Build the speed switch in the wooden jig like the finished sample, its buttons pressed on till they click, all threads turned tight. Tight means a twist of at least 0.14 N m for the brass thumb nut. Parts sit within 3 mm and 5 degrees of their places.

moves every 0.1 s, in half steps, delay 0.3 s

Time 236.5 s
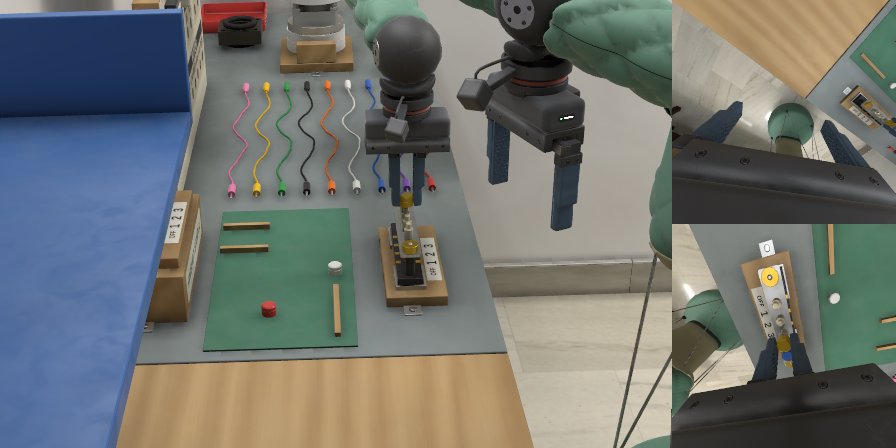C528 R516678594500600500400500497018e502607718 L544637514500600500458500591110e645611444

R500504502
hold
R502498502
hold
R502496502500500500510
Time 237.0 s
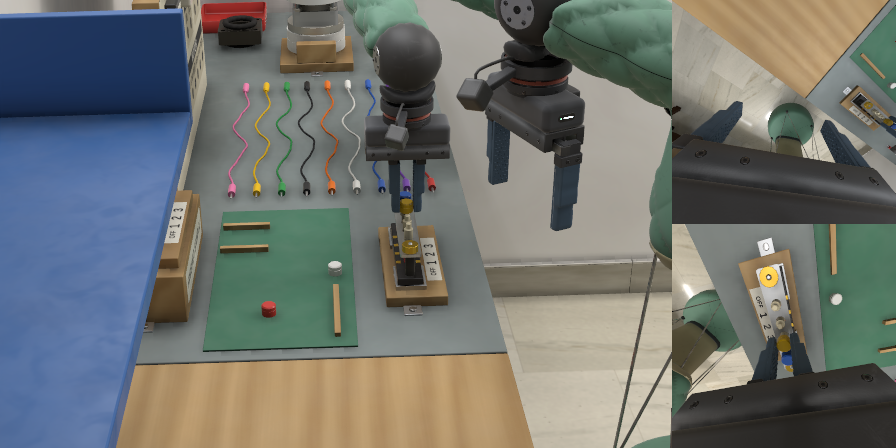C528 R516680594500600500400500497018e502608718 L544637514500600500458500591110e645611444

R502496502500500500506
hold
hold
hold
R500490502
R500480502
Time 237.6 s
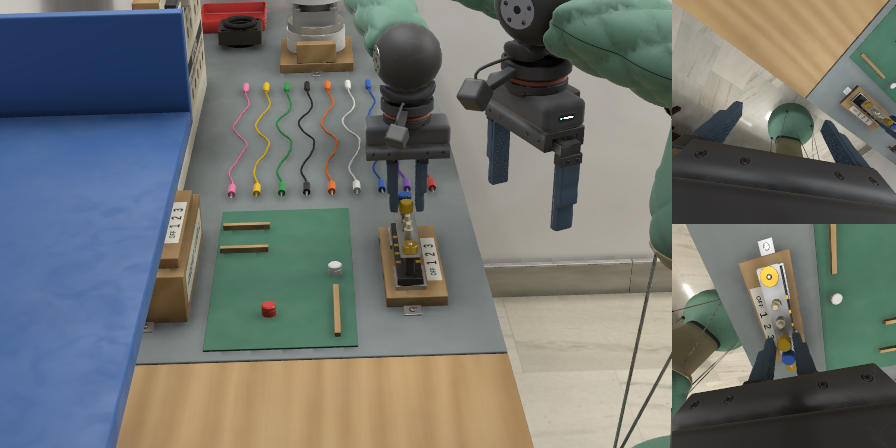C528 R517680594500600500400500497024e502608718 L544637514500600500458500591110e645611444

R494464500e502488496
R482458497498500500503e504486494
R454478490
R427510483500500500505
R417538480
R421554482e479534471
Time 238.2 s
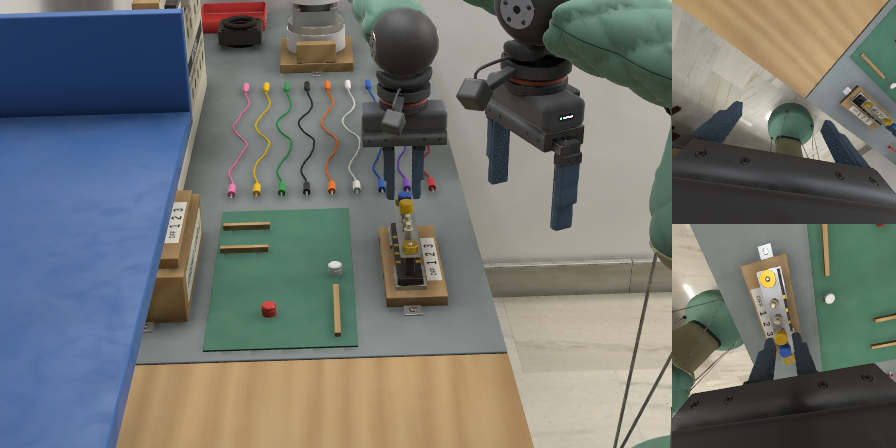C528 R513673593500600500400500497027e503606718 L545637514500600500458500591110e645611444

R439560487
R456560492
R476552495
R488546499
R496530500
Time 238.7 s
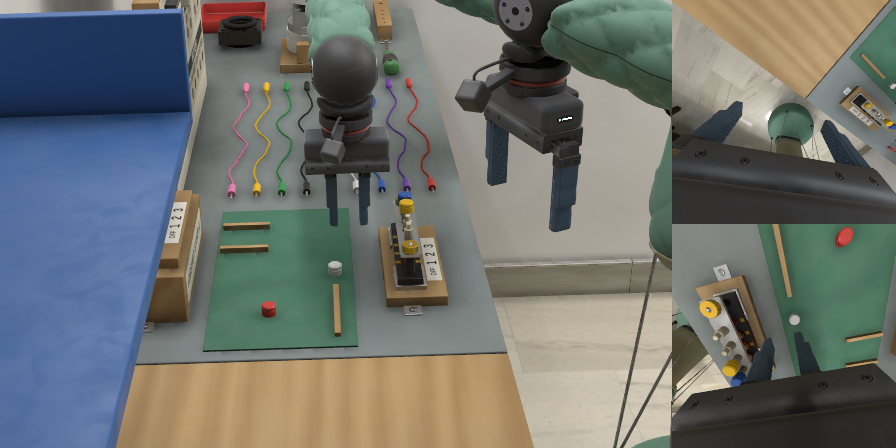C528 R494685588501600500400501497029e499614713 L544638514500600500458500591110e645611444

R500518502
R502506500
hold
hold
hold
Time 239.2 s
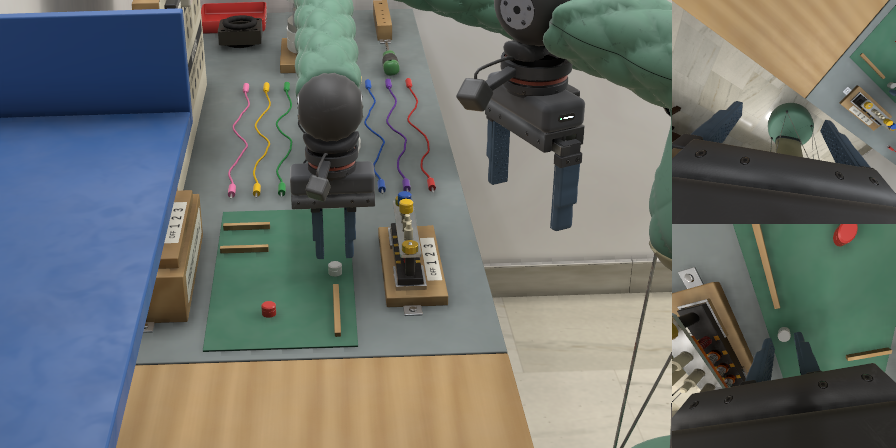C528 R492694588500600500400500497029e497618712 L544637514500600500458500591110e645611444

R500504502
R500510502e495508488
R502518502e494508490
R502520502
R502518502
R502512502
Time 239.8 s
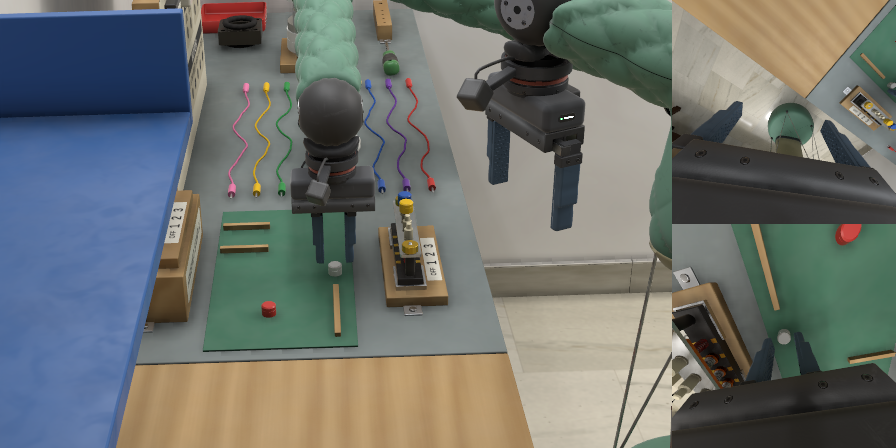C528 R491696588500600500400500497029e497618712 L544637514500600500458500591110e645611444

hold
hold
R500498502500500500482
R500498502
hold
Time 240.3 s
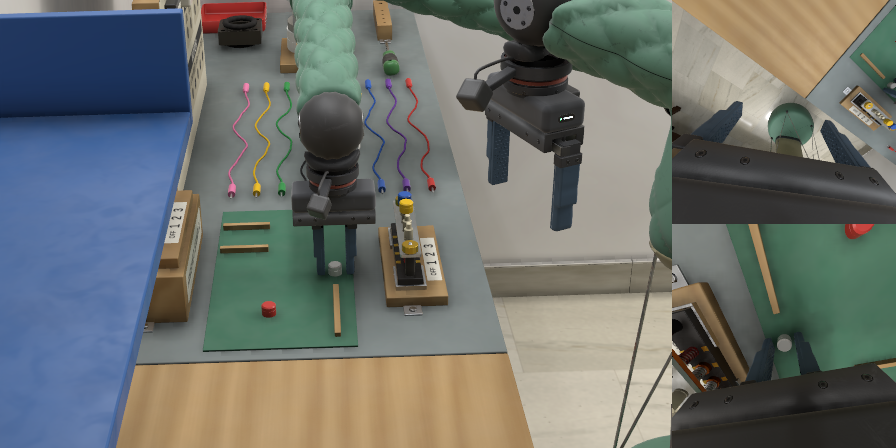C528 R492700588500600500400500497029e496620712 L544637514500600500458500591110e645611444

hold
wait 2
R502486502500500500504
R502474502
R508452502
R516436503
